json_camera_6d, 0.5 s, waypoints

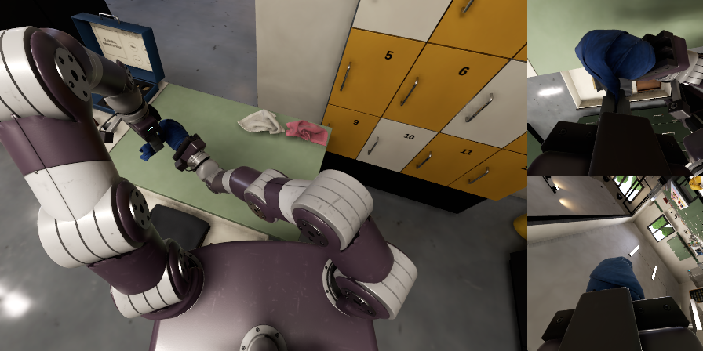R -292 -143 714, -70 -72 -1, -62 60 51, 9. L -306 -88 674, 0 48 88, 75 58 -32, 8. Base. Head 0 60. Camera 1067, 0 -50 -87
{"right": {"position": [-0.292, -0.143, 0.714], "rotation": [0.360, -0.360, 0.861, -0.621, 0.596, 0.509], "gripper": 0.009}, "left": {"position": [-0.306, -0.088, 0.674], "rotation": [0.660, -0.660, 0.360, 0.751, 0.577, -0.320], "gripper": 0.008}, "base": [0.000, 0.000, 0.000], "head": [-0.002, 1.048]}

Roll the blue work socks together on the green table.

{"right": {"position": [-0.293, -0.145, 0.715], "rotation": [0.692, -0.670, 0.267, -0.199, 0.178, 0.964], "gripper": 0.000}, "left": {"position": [-0.311, -0.083, 0.667], "rotation": [0.662, -0.656, 0.362, 0.749, 0.576, -0.327], "gripper": 0.005}, "base": [0.000, 0.000, 0.000], "head": [-0.002, 1.048]}
